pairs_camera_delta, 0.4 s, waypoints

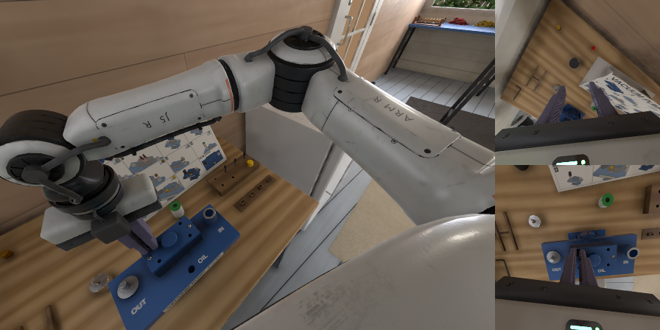R -205 163 368, 0 70 72, 85 -38 37, 7. L -454 -7 317, 0 70 72, -1 -72 70, 54. Base. Camera 1310, 0 -70 -72

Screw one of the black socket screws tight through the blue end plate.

R: position x=+0 y=+0 z=+0 rotation rx=+0.0 ry=+34.5 rz=+35.6 grip=-7 | base forward=+0 left=+0 turn_left=+0.0
